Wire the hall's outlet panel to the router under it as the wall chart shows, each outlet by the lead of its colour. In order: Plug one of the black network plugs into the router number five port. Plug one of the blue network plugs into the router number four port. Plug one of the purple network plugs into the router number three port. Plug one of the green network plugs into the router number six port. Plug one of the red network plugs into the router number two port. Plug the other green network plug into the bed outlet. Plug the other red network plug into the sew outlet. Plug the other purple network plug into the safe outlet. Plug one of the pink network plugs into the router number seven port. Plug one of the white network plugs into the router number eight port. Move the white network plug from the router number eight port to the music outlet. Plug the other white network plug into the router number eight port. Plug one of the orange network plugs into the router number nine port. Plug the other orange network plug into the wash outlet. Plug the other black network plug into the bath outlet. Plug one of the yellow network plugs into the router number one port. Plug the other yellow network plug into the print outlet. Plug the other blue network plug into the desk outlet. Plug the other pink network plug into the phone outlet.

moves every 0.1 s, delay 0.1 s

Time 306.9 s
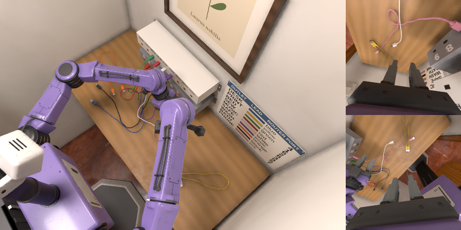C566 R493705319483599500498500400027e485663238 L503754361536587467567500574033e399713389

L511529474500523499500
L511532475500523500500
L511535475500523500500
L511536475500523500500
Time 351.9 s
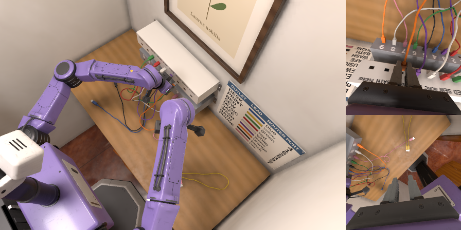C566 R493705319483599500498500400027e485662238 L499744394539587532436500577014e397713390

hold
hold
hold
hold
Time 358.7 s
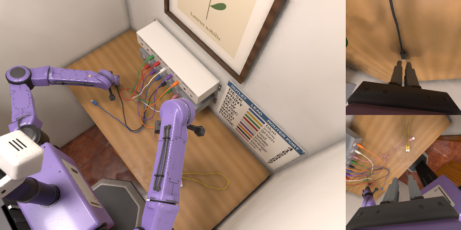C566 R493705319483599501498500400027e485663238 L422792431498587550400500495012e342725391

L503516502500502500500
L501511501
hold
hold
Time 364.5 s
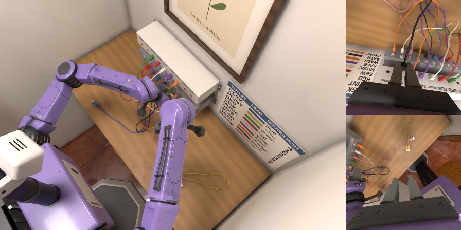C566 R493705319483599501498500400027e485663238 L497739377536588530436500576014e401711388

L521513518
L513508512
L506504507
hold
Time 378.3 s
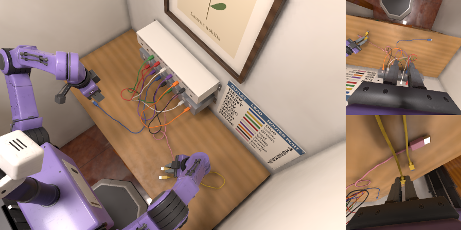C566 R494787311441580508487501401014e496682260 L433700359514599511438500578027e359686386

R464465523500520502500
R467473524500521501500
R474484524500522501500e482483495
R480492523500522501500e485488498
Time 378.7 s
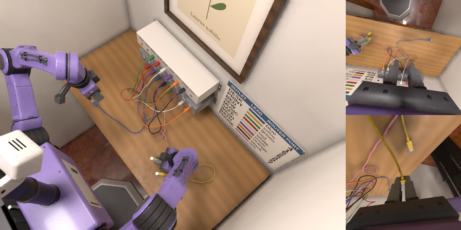C566 R481775319443579522464500407014e488671256 L432700359514599511438500578027e359686386

R484498522500522501500e488492500
R487500520500520500500
R490500515501516500500
R493499511501511500500
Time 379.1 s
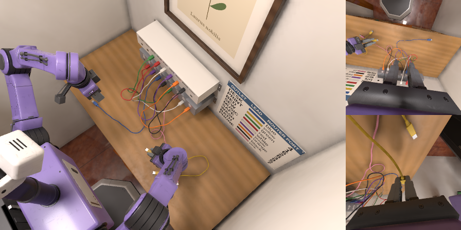C566 R476774327450579536441500419014e483667256 L432700359514599511438500578027e359686386

R496500505500507500500
R499500502500503500500
hold
hold
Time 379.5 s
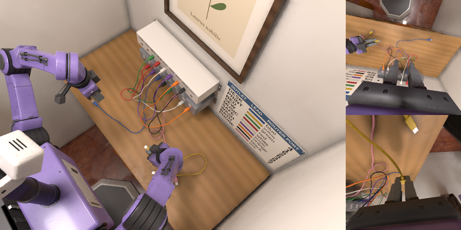C566 R475774329453579540435500424014e482666255 L432700359514598511438500578027e359686386

hold
B500500503
B501500510
B501500522
R499500501 L499500501 B502500535
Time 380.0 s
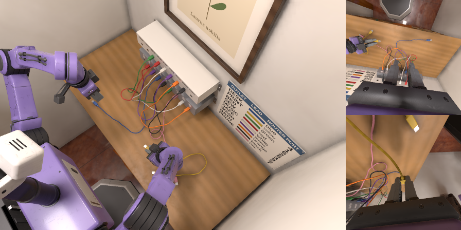C566 R474774330453579539436500423014e482667256 L431700360513598511436500577027e358686385

B502500546
B503500555
R499500501 B503500563
L499500500 B504500570
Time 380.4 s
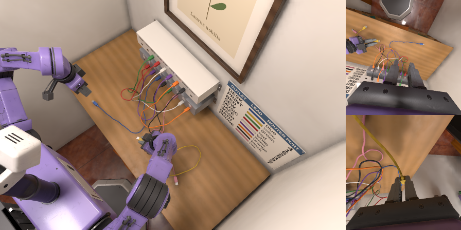C566 R464774342448579532448500415014e483667268 L418700365512598513426500567027e343686380

B504500575
B505500579
B505500580
B504500580
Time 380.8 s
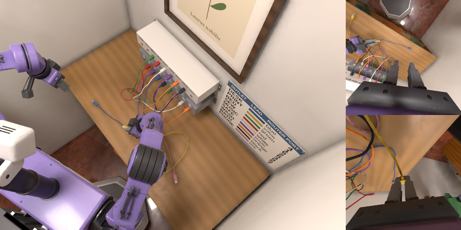C566 R446774357442579520468500405014e482667289 L396700369509598515413500549027e320686368

B504500577
B504500573
B504500567
B503500560
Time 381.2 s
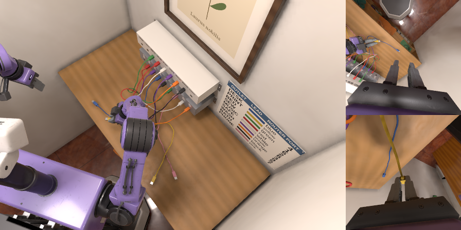C566 R426774367439579506490500401014e475667309 L374700368505598516404500529027e300686350

B503500551
B502500540
B502500529
L502499500 B501500517
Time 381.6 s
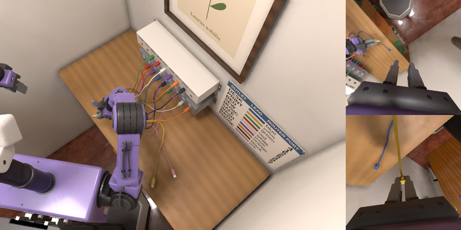C566 R411774372439579497504500400014e468667322 L360700365503598517401500515027e289686335

R502500500
hold
hold
hold
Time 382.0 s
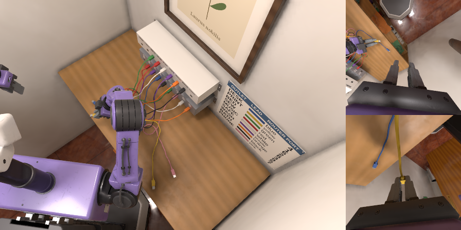C566 R410774372439579496506500400014e466667325 L358700364502598517401500513027e287686332

hold
R499500502500503500500
R499500504500506500500
R498500508500512500500
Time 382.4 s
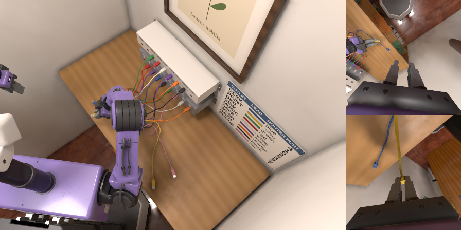C566 R410774372439579497504500400014e467667324 L358700365503598517401500513027e287686332

R497499511500516500500
R497499514500520500500
R497499515501522501500
R497500515501523501500
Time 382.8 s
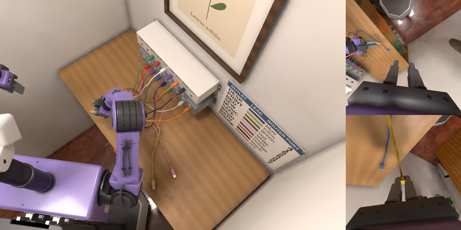C566 R409774376439579510484500401014e467666324 L359700365502598517401500513027e287686332

R497500515500523500500e501499498
R498500516500523500500e500499499
R497499515500522500500
R497499515501522500500
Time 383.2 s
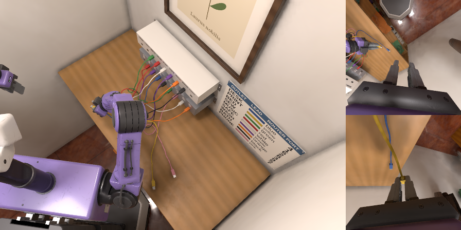C566 R408774382444578526457500410014e468666323 L359700365502599517401500513027e287686332

R497499515501523501500
R498500515500523501500
R500500515500523500500
R500499515500523500500
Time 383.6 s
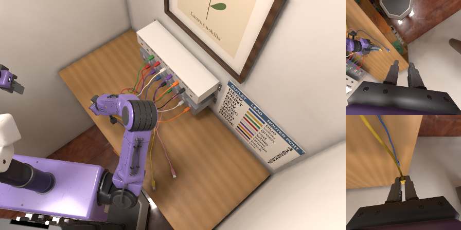C566 R407774387453578541434500425014e475669326 L358700364503598517401500513027e287686332

R499499515501523500500
R499499516501523500500
R500499517501523500500
R501500518501523500500
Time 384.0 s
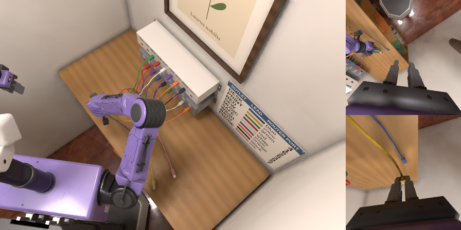C566 R407774393466578553416500446014e481676330 L359700364502598517401500513027e287686332

R502501519501522501500
R503500520501522501500
R503501520501523500500
R503501520500523500500
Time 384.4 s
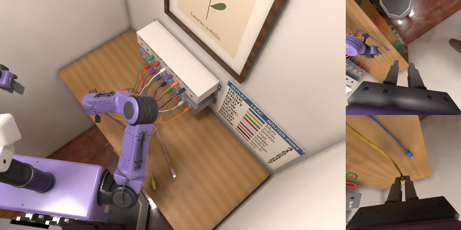C566 R408774400482577561404500471014e475677334 L359700365502598517401500513027e287686332

R503501520501523500500
R503500520501522500500
R504501519501522500500
R504501519501522500500
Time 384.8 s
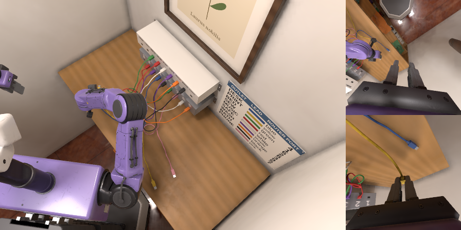C566 R409774407499577564400500499014e466679337 L358700365502598517401500513027e287686332

R506500519500523500500
R510499521500523500500
R516498522500523500500
R522497524501522499500
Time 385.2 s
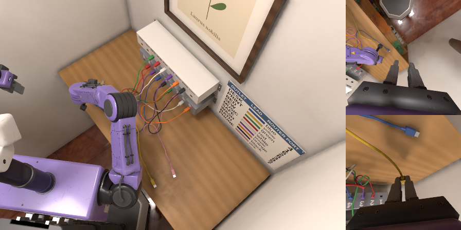C566 R412774414517577562404500527014e458682339 L358700364502598517401500513027e287686332

R527496525501522499500
R529496525500522500500
R530496525500523500500
R532496526500521500500
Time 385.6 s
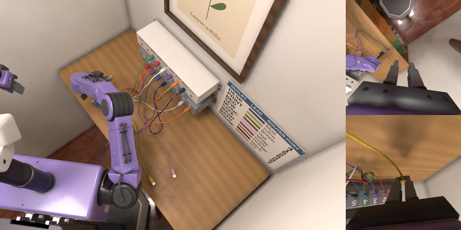C566 R421773423534577554415500553014e454687342 L358700364502598517401500513027e287686332

R535496528500519500500
R540497531500515500500
R544498532501513500500
R546500533501510500500
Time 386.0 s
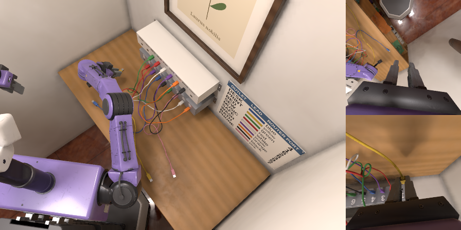C566 R434772433545577545429500570014e453694345 L358700364503598517401500513027e287686332

R545501532501508500500
R540504530500505500500
R533506526
R523507518501501499500
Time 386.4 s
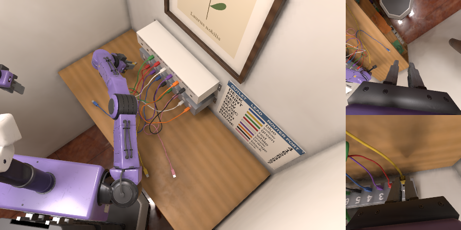C566 R450773444549577540436500577014e455702349 L359700365502598517401500513027e287686332

R514505511501500499500
R506502506
R502500503
hold
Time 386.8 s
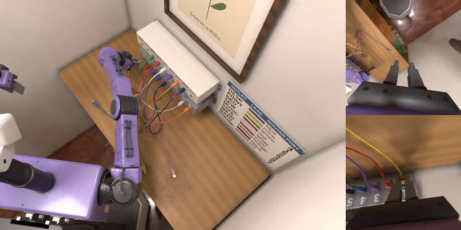C566 R455775448550577541436500577014e456708350 L359700365503598517401500513027e287686332

hold
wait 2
R502500501
R505500502
R507501503
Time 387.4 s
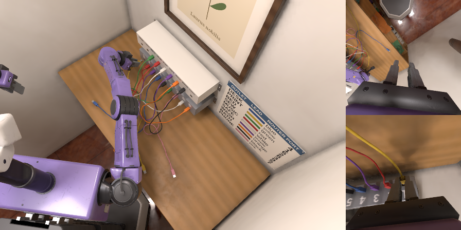C566 R455775448550576541436500577014e456709350 L358700365502598517401500513027e287686332

R508501504500501501500
R508500505
R508500505
R507500505
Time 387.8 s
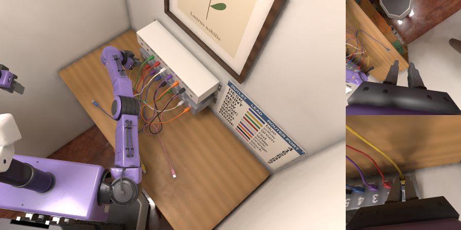C566 R458775449549577540437500578014e456710350 L359700365502598517401500513027e287686332

R509500507
R510500508
R511500509
R512500509
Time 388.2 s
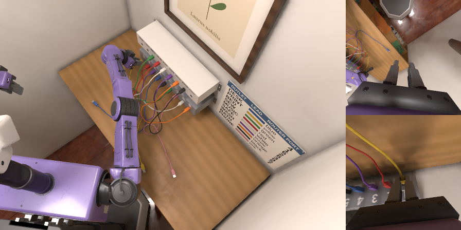C566 R458775449548578539437500578014e456712351 L358700364503598517401500513027e287686332

hold
hold
hold
R510501507
R508501506
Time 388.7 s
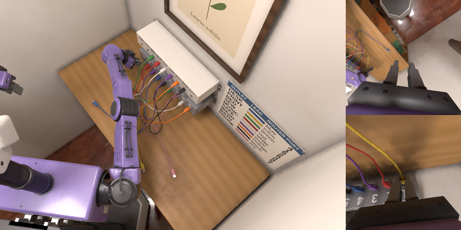C566 R458775449548579539437500578014e456713351 L358700364503598517401501513027e287686332

R505501503
R503500501
R501499500
R501498499
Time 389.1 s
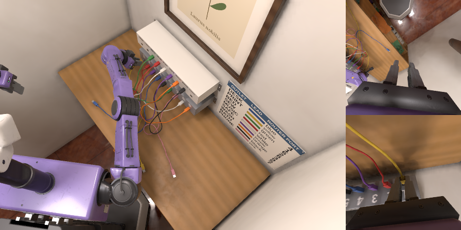C566 R458775449549578540437500577014e457711351 L358700364503598517401500513027e287686332

R502498501
R504498503
R505499505
R507499507 L500500500
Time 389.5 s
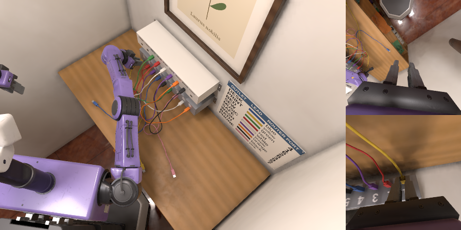C566 R458775449549577540437500578014e457711350 L359700364503598517401500513027e287686332

R507499508501499499500
R507499508
R505499506
hold
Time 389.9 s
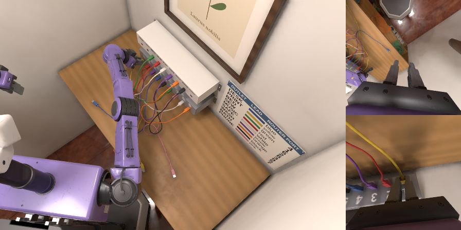C566 R459775450549578539437500578014e456713351 L358700364503598517401500513027e287686332

hold
R505499505
hold
R506499506
R508500508502500498500
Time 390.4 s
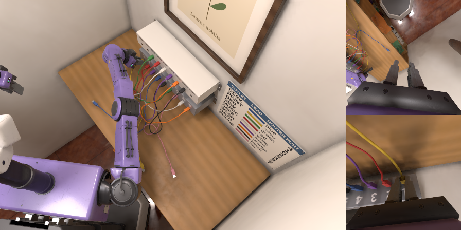C566 R459775450549578539437500578014e456713351 L358700364503598517401500513027e287686332

R510500510503500497500
R512500512
R511500511503499497500
R509500508
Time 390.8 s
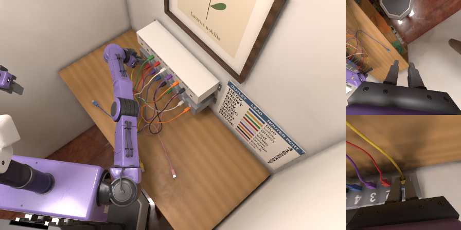C566 R460775451550577539438500578014e455715351 L358700364503598517401500513027e287686332

R506500506502499498500 L503501504
R502500502501499500500
R498499499
hold
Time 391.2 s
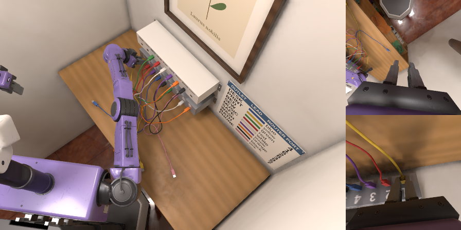C566 R460775451550577540437500578014e456714351 L358700364503598517401500513027e287686332

R498499499500500500500
R498499499
R497499499500500500500 L498499499
hold
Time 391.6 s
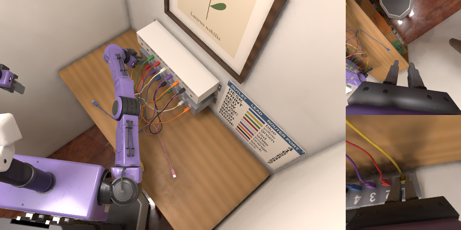C566 R460775451550577540437500578014e457713351 L359700365502599517401500513027e287686332

L499500499
R497499499500500500509
hold
R497499499500500500513
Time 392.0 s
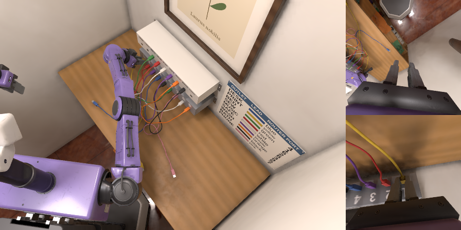C566 R460775451550577540437500578014e456713351 L359700365502599517401500513027e287686332

hold
R499499499
R499496498 L501500500
R496491495
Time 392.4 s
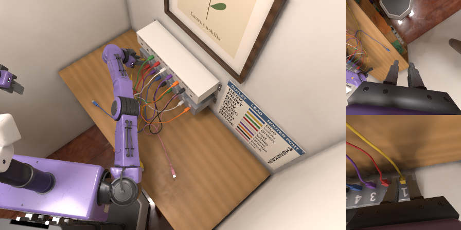C566 R459774451550577541437500578027e456712351 L358700364503598517401500513027e287686332

R489481490
R483472485
R480462480500501500500
R481456478500502501504
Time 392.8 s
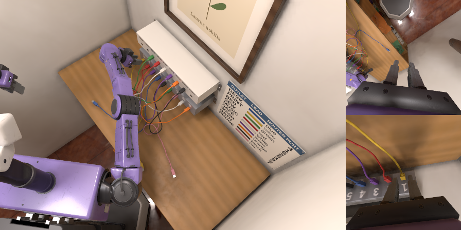C566 R456769448550576541437500578027e457706349 L358700365502599517401500513027e287686332

R486448479499504501500
R493443480499505501505 L501499500
R499445479499508500500
R503452475499510501500
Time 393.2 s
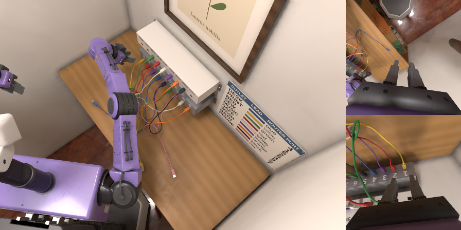C566 R451752441551577539440499580033e457692345 L358700364503599517401500513027e287686332

R506469466499515501500
R508484458498518502500
R509499452498521502500e504476483
R509506449498523502500 L500500500
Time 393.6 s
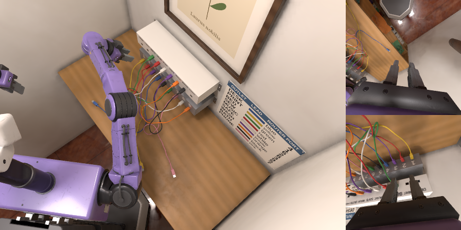C566 R452739430555578530453499588033e458682339 L359700364503599517401500513027e287686332

R509510447499524502500
R508512446499524502500
R508513446499523502500
R508515446499523502500
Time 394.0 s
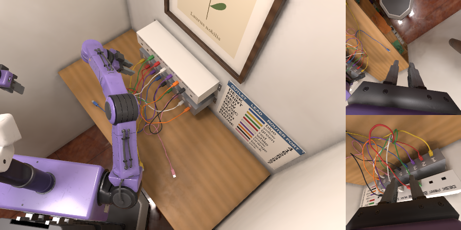C566 R455741412559579514478499598033e461675333 L358700365503599517401500513027e287686332

R508517446499524502500
R507520446499524502500
R507522446499524502500
R507523446499524502500
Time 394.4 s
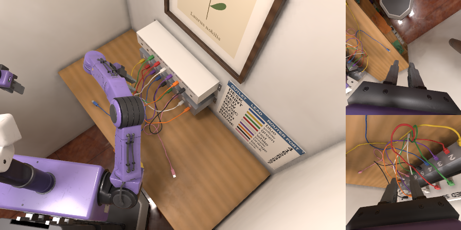C566 R457747393559581498506499600033e466671329 L358700365503599517401500513027e287686332

R507524447499524503500e521497492
R506525447500523503500
R506526447500523502500
R506526447500523502500
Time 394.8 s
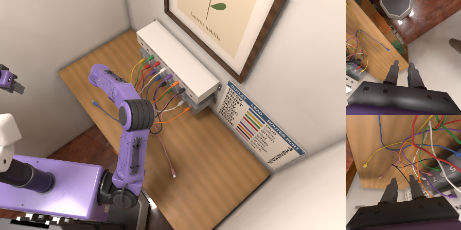C566 R459755374553583482533499594033e474669326 L358700365503599517401500513027e287686332

R506527447500524502500
R505527447501524502500
R505527448501524502500
R505526448501523502500
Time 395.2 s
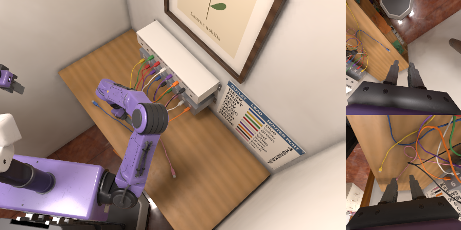C566 R461765356544584469558499581033e484671323 L358700365503599517401500513027e287686332

R505526449501523502500
R505526449501523502500e530510488
R504527449501523502500
R504527451501522501500
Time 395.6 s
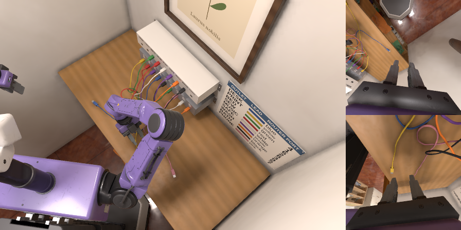C566 R462774337532586459579499561033e496674319 L358700365503599517401500513027e287686332

R503528458501519501500
R503529468501514501500
R501525481501509501500
R500519491
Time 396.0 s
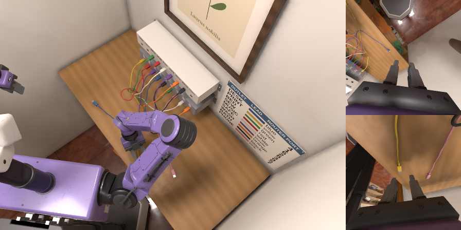C566 R464785322521586454591500541033e504679316 L359700364503598517401500513027e287686332

R500511497
hold
R500502500
hold
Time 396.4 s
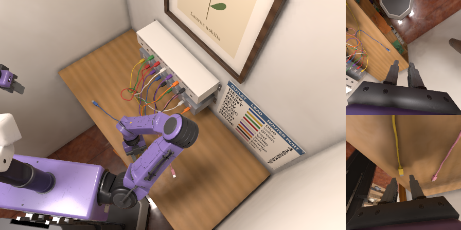C566 R464790320519587454593500537033e506682318 L358700365503599517401500513027e287686332

hold
hold
R500504498499501499500
R500509496499502499500
R499516494498504499500
